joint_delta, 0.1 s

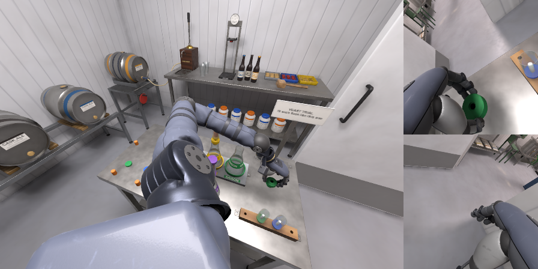R joints 91 64 -78 125 -115 82 -119, 499 -239 341, 0 0 -100, 100 0 0, 96, tips 15 -12 123, 21 106 124, 4 106 125, -13 107 122, -28 104 102. L joints 46 79 -67 119 66 -39 11, 455 300 147, 1 0 -100, -84 55 -1, 37, tips 15 -20 124, 24 -72 125, 6 -72 125, -10 -41 57, -22 -42 52. Torso joints 754. Head 75 41. Camera 73 82 694, 20 73 -66, 96 -27 0

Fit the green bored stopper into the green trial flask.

R500500500501500500500500 L508585526547504485588485t501488498i500506499m500506499r500499499l500500500 E499500
